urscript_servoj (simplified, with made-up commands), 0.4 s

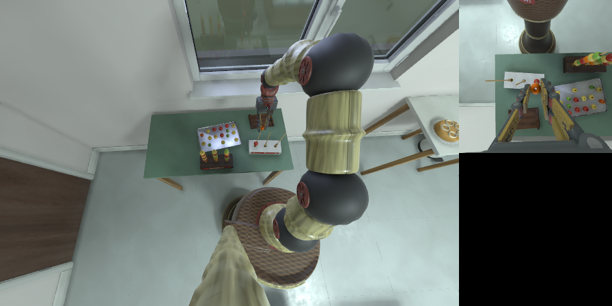R joints -13 19 33 90 -1 54 -2, 515 109 297, -26 -8 -96, -27 96 0, 23. Torso joints 378. Base. Camera 34 204 1083, 35 6 -93, 18 -98 0
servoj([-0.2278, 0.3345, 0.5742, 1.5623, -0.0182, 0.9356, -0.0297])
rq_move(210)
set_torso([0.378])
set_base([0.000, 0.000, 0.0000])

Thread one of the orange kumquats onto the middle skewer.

servoj([-0.2051, 0.3334, 0.5758, 1.5644, -0.0253, 0.9328, -0.0477])
rq_move(219)
